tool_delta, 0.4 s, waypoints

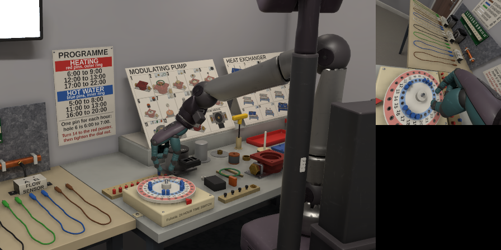R -58 479 1200, 1 100 0, -100 1 -9, 7, tips 15 31 125, 16 63 125, 7 43 70, -10 41 63, -22 40 56. Base. Camera 585, 0 28 96, 100 -1 0

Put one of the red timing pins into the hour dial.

R473624507500500522499t500501500i499499500m500500503r500500502l501500503
